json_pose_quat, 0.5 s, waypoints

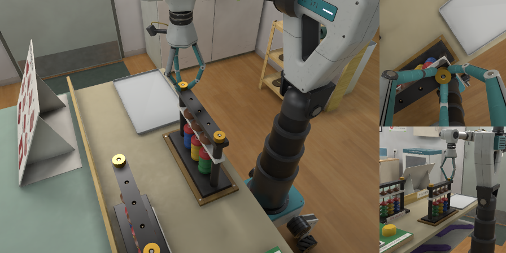R 333 -170 240, 0 1 -100, -91 -42 0, 24, tips 0 -18 199, 18 6 199, -14 11 199. Base. Camera 607 465 765, -30 -63 -71, -91 42 0
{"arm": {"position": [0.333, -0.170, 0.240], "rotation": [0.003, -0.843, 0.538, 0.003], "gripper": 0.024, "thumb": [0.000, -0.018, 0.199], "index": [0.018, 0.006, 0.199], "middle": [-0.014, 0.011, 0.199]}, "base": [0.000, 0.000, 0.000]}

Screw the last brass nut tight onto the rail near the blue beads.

{"arm": {"position": [0.332, -0.169, 0.241], "rotation": [-0.001, -0.754, 0.657, 0.002], "gripper": 0.008, "thumb": [0.000, -0.006, 0.195], "index": [-0.003, 0.007, 0.193], "middle": [-0.006, -0.006, 0.194]}}
